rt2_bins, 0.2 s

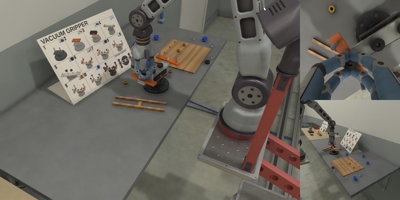R 722 22 122, 0 0 -100, -64 -77 0, 0, tips 19 -3 145, 18 5 146, -18 7 146, -18 -5 146. Base. Camera 270 809 750, 36 -67 -65, -88 -47 0

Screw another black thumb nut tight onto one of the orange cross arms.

0 128 128 135 129 127 186 240 128 122 129 128 136 130 128 136 130 128 119 130 128 128 128
